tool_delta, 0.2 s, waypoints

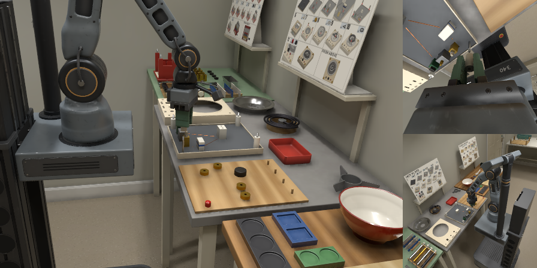R -33 381 973, 0 100 0, -26 0 -97, 17. Base. Camera 501, 2 40 92, 100 -5 0

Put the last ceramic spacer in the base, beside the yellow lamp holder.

R498499508500500500483 B500500500
